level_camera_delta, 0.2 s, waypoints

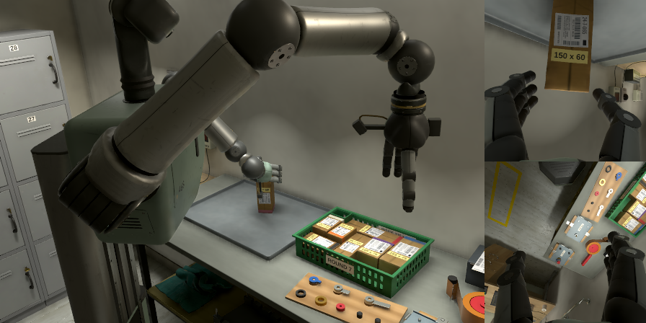R 280 392 804, 0 100 0, 18 0 98, 126, tips 0 -75 145, 23 74 147, 0 74 147, -23 74 147. L 34 711 1621, 18 50 85, -98 1 20, 91, tips 0 55 145, 23 -54 147, 0 -54 147, -23 -54 147. Base. Camera 869, -3 37 93, 100 7 0

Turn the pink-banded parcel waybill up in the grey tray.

R500500500500500500500 L500535500500500500495t500499500i500504500m500504500r500504500 B500500500
